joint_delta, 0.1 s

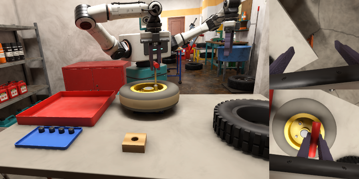R joints 139 49 -113 117 125 -91 96, 351 -205 1047, 0 0 -100, 55 83 0, 21. L joints 121 44 -97 87 -68 105 -114, 470 249 1078, 0 0 -100, -34 94 0, 128. Torso joints 303. Base. Camera 973 -776 1197, -78 55 -29, 59 80 -6

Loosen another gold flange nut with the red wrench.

R496501499503496503499479 L499500500499500500500500 B500500500
